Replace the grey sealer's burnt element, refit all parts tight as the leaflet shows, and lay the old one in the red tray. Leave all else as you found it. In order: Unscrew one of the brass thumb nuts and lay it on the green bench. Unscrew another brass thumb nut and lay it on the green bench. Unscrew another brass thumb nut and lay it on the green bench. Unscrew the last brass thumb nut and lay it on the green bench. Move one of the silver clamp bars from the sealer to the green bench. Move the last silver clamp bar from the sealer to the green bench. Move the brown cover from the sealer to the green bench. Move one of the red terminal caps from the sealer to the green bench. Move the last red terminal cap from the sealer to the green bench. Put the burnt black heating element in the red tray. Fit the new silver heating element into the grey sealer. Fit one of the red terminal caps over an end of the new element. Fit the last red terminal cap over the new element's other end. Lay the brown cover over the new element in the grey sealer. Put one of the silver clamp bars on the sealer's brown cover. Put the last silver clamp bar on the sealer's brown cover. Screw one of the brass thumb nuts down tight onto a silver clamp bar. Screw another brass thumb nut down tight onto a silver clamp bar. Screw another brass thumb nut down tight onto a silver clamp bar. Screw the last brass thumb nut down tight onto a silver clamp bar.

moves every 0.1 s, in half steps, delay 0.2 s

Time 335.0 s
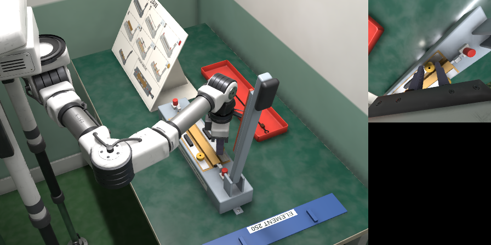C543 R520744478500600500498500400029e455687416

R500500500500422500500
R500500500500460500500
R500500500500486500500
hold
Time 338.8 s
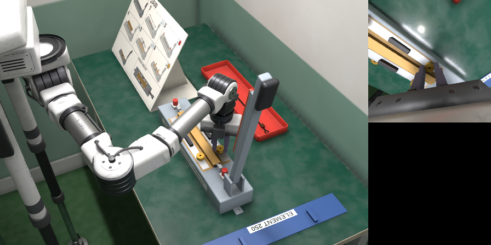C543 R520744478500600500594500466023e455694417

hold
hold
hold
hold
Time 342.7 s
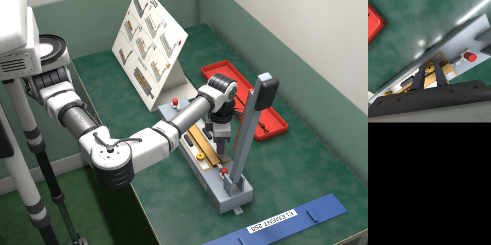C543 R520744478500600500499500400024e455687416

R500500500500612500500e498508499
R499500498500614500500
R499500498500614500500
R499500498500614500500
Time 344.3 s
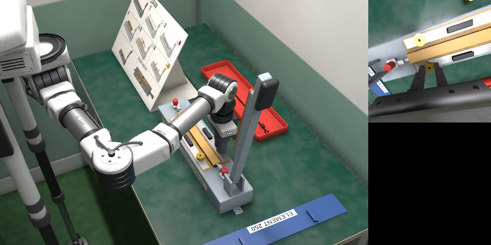C543 R520744478500600500475500597024e455690416

R498500499501612502500
R496500499502612501500
R496500499500614500500
R496500501500614500500e498516501
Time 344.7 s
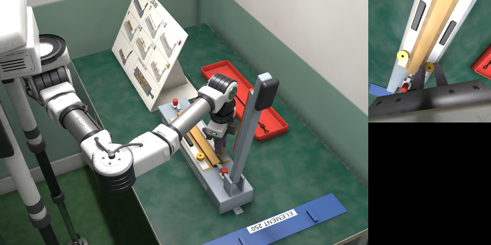C543 R520744478500600499552500586024e455692416

R498500501500614500500
R498500501502614499500
R498500501502614499500
R498500501500608500510
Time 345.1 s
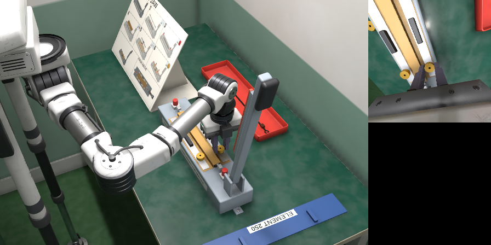C543 R520744478500600499597500523024e455694417

R498500501500576500505
R498500501500540500500
hold
R498500501502504499500
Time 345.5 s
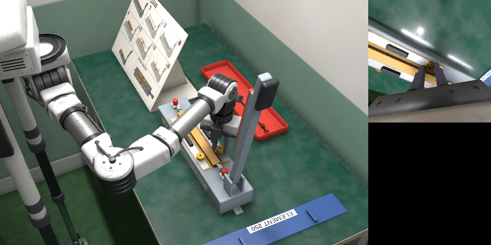C543 R520744478500600499589500455024e455695417

R500500500
hold
hold
hold
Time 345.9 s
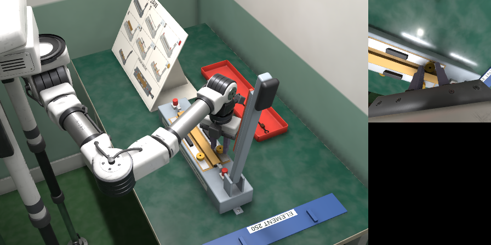C543 R519744478500600500586500450029e455695416

R500500500500458500500
R500500500500414500500
R500500500500390500500
R500500500500390500500
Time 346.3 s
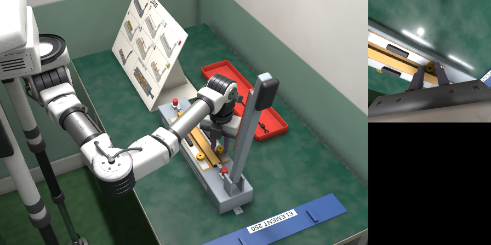C543 R520744478500600500594500466029e455695416

R500500500499390498500e500498500
R500500500499390498500
R500500500500388500500
R499500498500394500487
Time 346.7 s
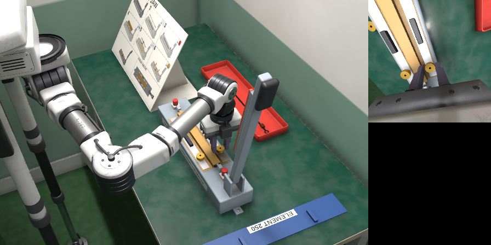C543 R520744478500600500591500542029e455693416

R500500500500426500500
R500500500500462500500
R500500500500486500500
R500500500
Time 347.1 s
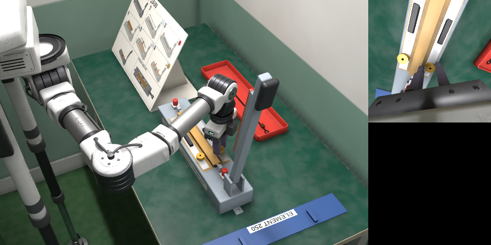C543 R519744478500600500550500587029e455692416

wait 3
R499500498500500500490
hold
hold
R499500498500544500500
R499500498500590500500e501512502
R499500498500614500500
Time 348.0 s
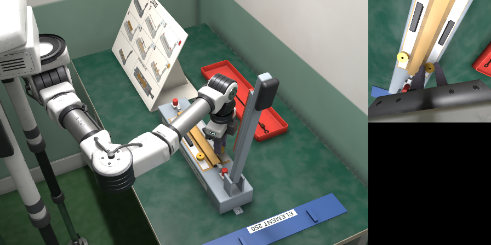C543 R520744478500600500547500588024e455692416

R499500498500612500500
R499500498500590500500
R498500499500564500500
R500500500500498500500
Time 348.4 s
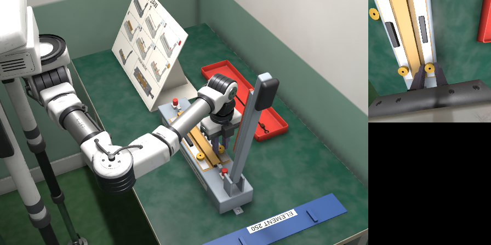C543 R520744478500600500591500542024e455693416

hold
hold
hold
hold
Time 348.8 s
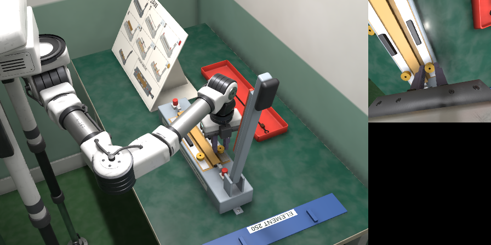C543 R520744478500600500596500528024e455693416

R500500500500516500500
R500500500500534500500
R500500500500532500500
R500500500500518500500
hold
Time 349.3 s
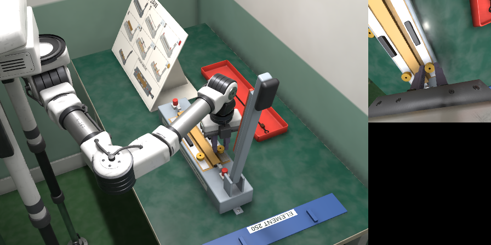C543 R520744478500600500598500520024e455693416

hold
R500500500500506500510
R500500500500504500509
hold
R500500500500504500500
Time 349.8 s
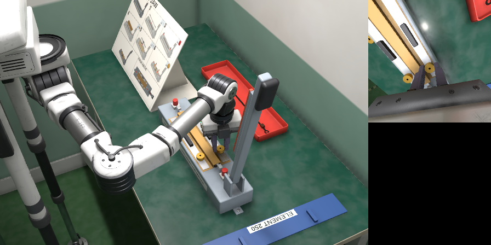C543 R520744478500600500599500514024e455693416

hold
hold
hold
hold
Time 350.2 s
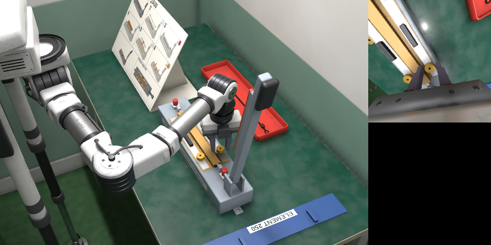C543 R520744478500600500599500512033e455693416

R500490500500498500500
R498478501500490500500
R487466506500460500500
R472462512500426500500
R450472522500404500500e487494491
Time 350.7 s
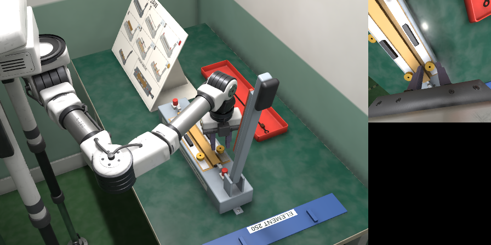C543 R520742478501600500598499518033e455692416

R432488532500396500500
R423500536500392500500
R421500537500392500500
R421500535501392502500
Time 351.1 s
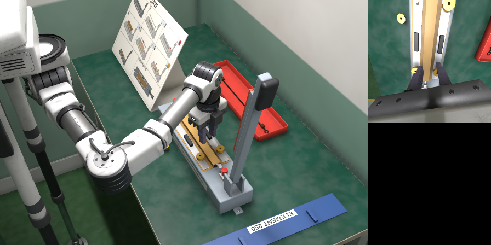C543 R509737483501600500566500575033e453690415

R421500535501392502500e491510496
R421500537501392502500
R425502536502392499500
R432510532502392499500
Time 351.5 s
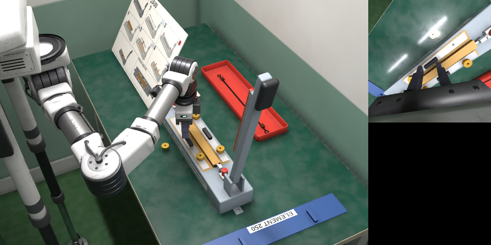C543 R492737490500600500496500600033e450691413

R443522526500394500500
R460542520500394500500e501524504
R474558511500394500500e497532503
R487568504500400500500e492532500
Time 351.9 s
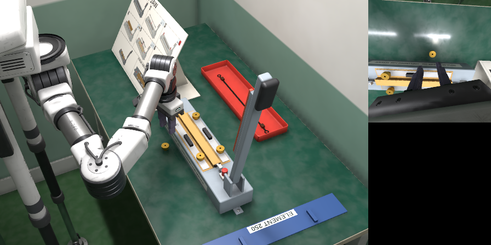C543 R480740497500600500429500570033e449692413

R494566502500410500500
R498552501500434500500
R502534499500458500500
R502516499500480500500
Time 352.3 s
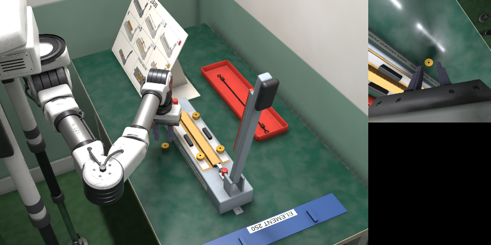C543 R477754498500600500401500510033e448698413

hold
hold
hold
hold
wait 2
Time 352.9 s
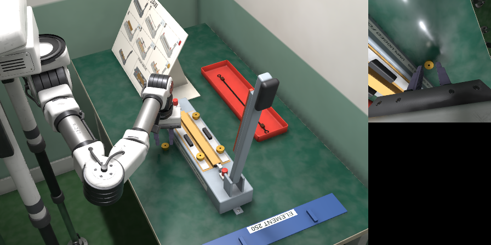C543 R477757498500600500400500497033e448698413

R500506500
R502514499
R502518499
R502516499
R500510500
hold
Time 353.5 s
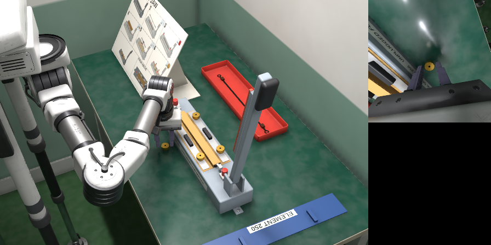C543 R477759498500600500400500497033e448699413

hold
R500500500500500500485
hold
hold
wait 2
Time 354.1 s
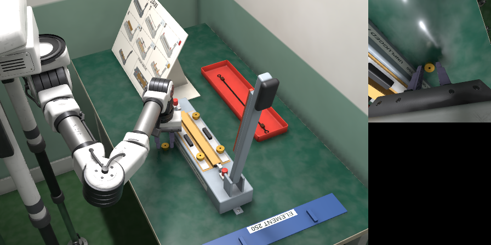C543 R477760497500600500400500497033e448700413

hold
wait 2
R500492500500494500500
R500480500500482500500
R500466500502450499500e501476498
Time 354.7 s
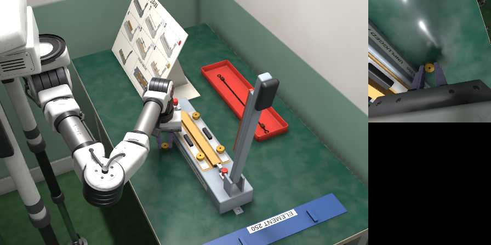C543 R477760497500600500400500497023e448700413

R500456500502420499500e504466499
R502452499500402500500e505462496
R500450500500396500500e506458498
R501450502500394500500e506464500
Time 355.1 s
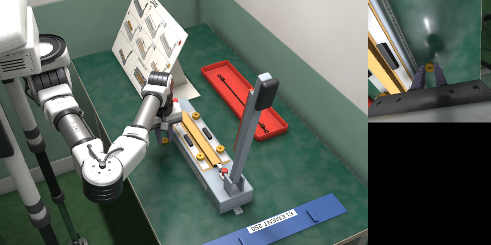C543 R477753497500600500409500458023e448695412

R501452502500394500500e504472499
R503456503500394500500
R506462507500394500500
R512470513500394500500
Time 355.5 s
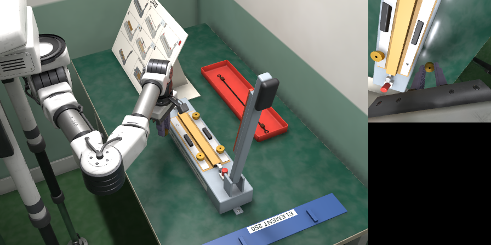C543 R478743498500600500461500408023e449688413

R518476520502394499500e527496515
R524484525502396499500e533502522
R527492530499396498500e539506528
R530496533499396498500e544502531
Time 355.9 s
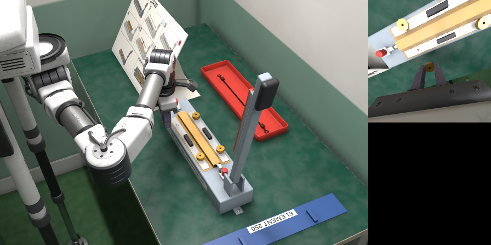C543 R480737501500600500534501406023e453684415

R529500536500400500500e542508532
R524502526502422499500e527506522
R515502517501448498500e517506516
R506502507499474498500e508504508
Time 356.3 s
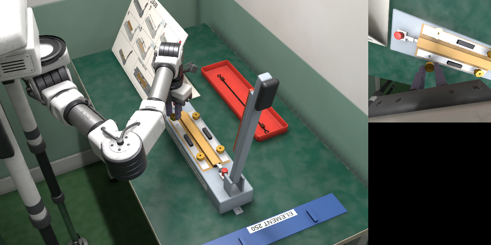C543 R486736507499600500587501450023e461686421

R503502503500490500500e505500503
Re501498502
hold
hold
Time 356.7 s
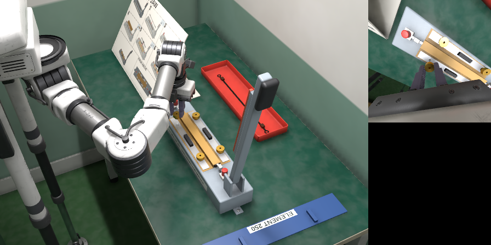C543 R488737509500600500594500466023e464686423

hold
hold
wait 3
R499510498
R499522498500502500500
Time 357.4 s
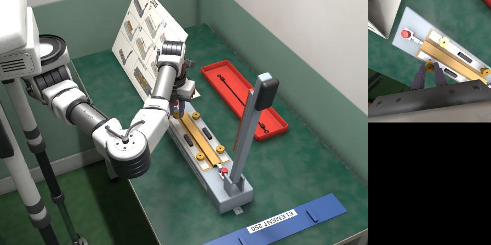C543 R488737509500600500594500466023e464687423

R500530500
R500532500500502500500
R500526500
R500516500
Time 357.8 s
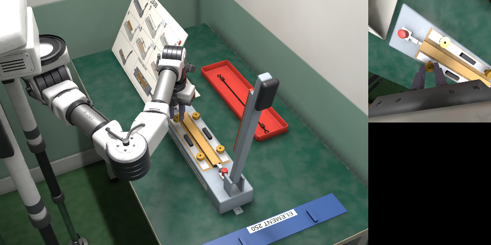C543 R488741509500600500594500465023e463688422

R500508500
hold
hold
R499502498500548500500
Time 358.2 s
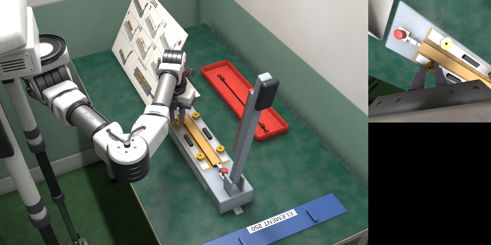C543 R488744509500600500593500465022e463690422

R499502498498594501500
R499502498498618501500e500508500
R499502498499620502500
R499498498501620502500
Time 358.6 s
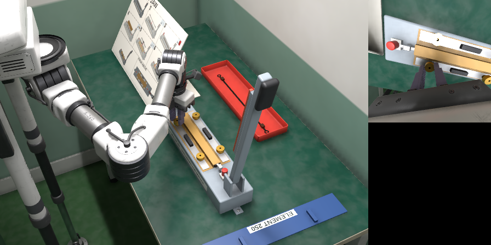C543 R488744509500600500572500430022e463690422

R499496498501612502500
R499494498501574502500
R499494498501532502500
hold
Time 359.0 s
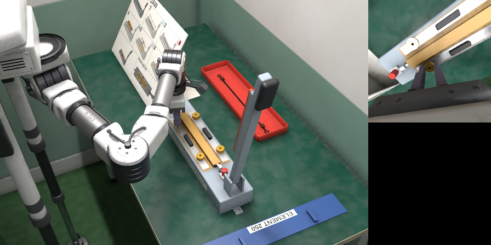C543 R488744509500600500501500400022e463691423

hold
R499496498500546500500
R499498498500594500500e497512497
R499500498500618500500
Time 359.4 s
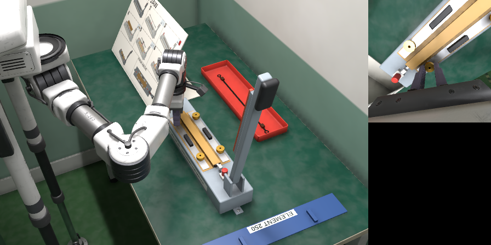C543 R488744509500600500493500400022e463691423

R499500498501620502500
R499500498501620502500
R499500498500620500500
R499500498500620500500
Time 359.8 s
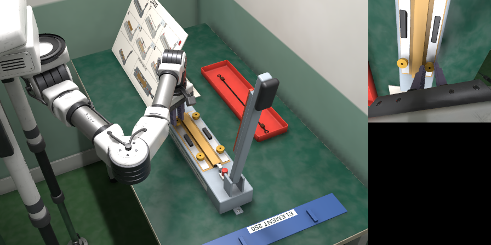C543 R488744509500600500424500436022e463692423

R498500499500622500500e498514499
R498500499500622500500
R498500499501620502500
R498500499501620502500
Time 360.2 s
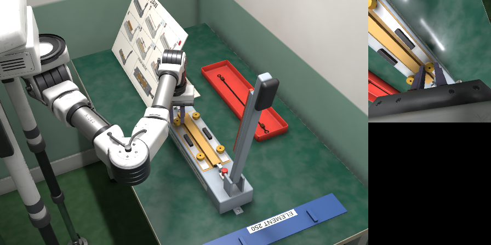C543 R488744509500600500401500514022e463693423

R497500497501620502500
R497500497499620502500e501512504
R498500499499620502500
R498500499501622504500
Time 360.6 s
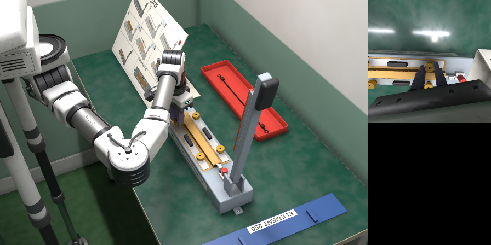C543 R488744509501600500444500583022e463695423

R498500499501622502500
R498500499501620502500
R498500499501620502500e498482494
R498500499501620502500e498476492
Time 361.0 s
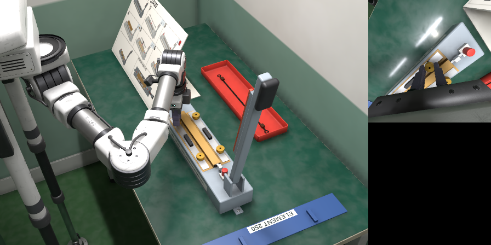C543 R488744509501600500524500597022e463696423

R498500499501620502500
R498500499501620502500
R498500499502614501510
R498500499501580502506
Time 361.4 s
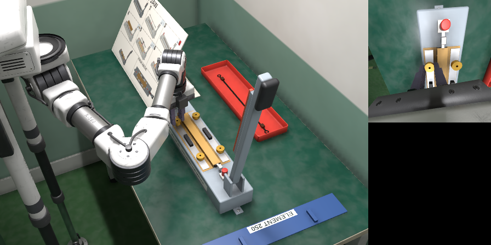C543 R488744509501600499588500547022e463693423

R498500499501542502500
R498500499501516502500
hold
hold
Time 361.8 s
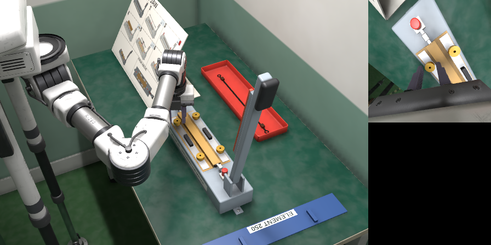C543 R488744509500600500600500501032e463694423

hold
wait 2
R500500500499454498500
R500500500499408498500
R500500500500382500500e499496496
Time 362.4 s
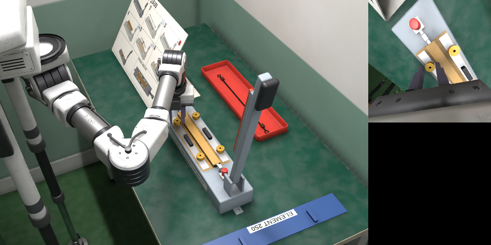C543 R488744509500600500600500502028e463694423

R500500500500380500500
R500500500500380500500
R500500500500382500500
R500500500500382500500e499500496
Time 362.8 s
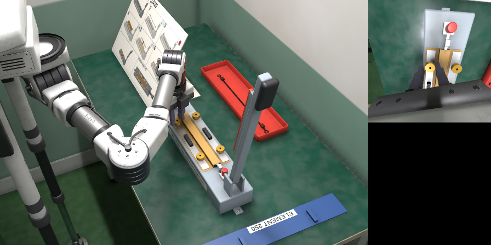C543 R488744509500600500568500574028e463693423

R502500499502380499500
R500500500502380499500
R500500500499380498500
R500500500499380498500
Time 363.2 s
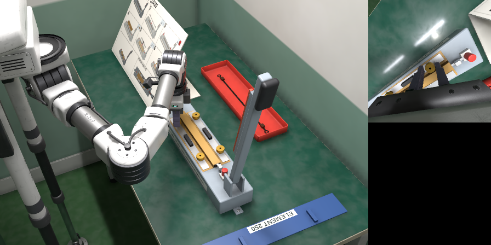C543 R488744509500600500491500600028e463692423

R500500500500382500500e499500498
R500500500500382500500
R500500500500380500500
R500500500500380500500
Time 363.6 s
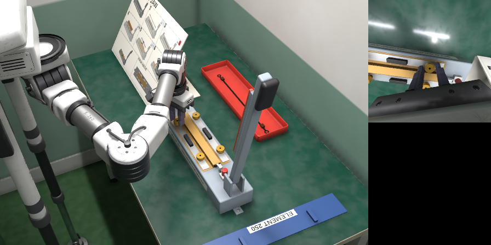C543 R488744509500600500420500560028e463690423

R500500500502382499500e498498499
R500500500502382499500
R500500500500380500500
R500498500500380500500e500498500
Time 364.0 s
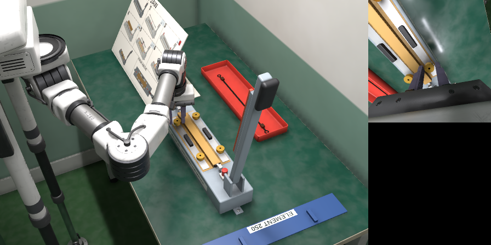C543 R488744509500600500402500481028e463689422

R500500500500380500500
R500500500500380500500
R500502500499380498500e502500499
R500500500499382498500
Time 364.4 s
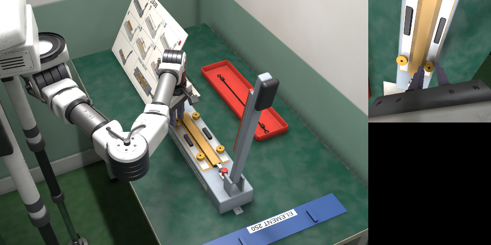C543 R488744509500600500449500414028e463688422

R500500500500382500500
R502496499500380500500
R500500500500380500500
R500500500500382500500
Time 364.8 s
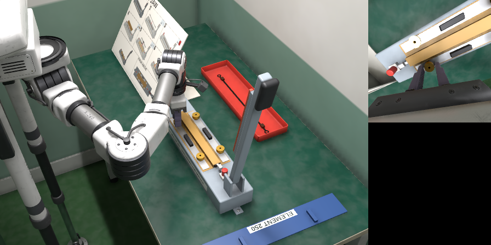C543 R488744509500600500529500404028e463688422

R500500500500388500489
R500500500500420500500
R500500500500458500500
hold
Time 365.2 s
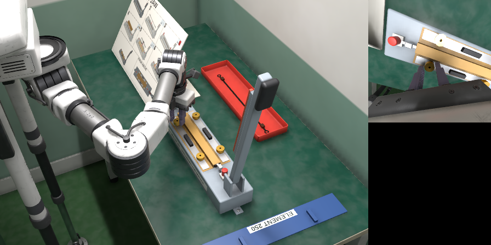C543 R488744509500600500589500454028e463687422

hold
hold
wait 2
R500500500500546500500
R500500500500592500500
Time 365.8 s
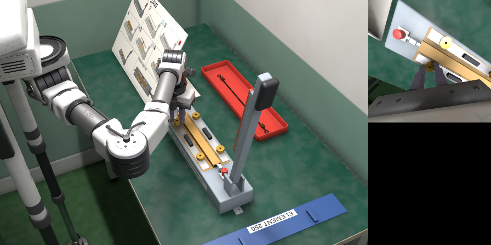C543 R488744509500600500593500463024e463686422

R500500500500618500500
R500500500500618500500e499502498
R500500500500620500500
R500500500500620500500
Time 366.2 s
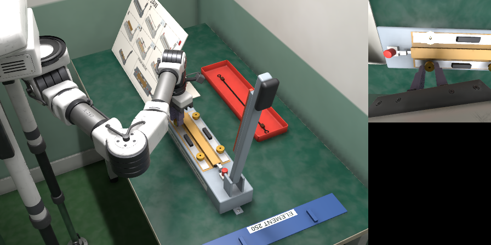C543 R488744509500600500555500416024e463686422

R502500499500620500500e501500498
R501500498500618500500
R501500498500620500500
R501500498500620500500e499502498
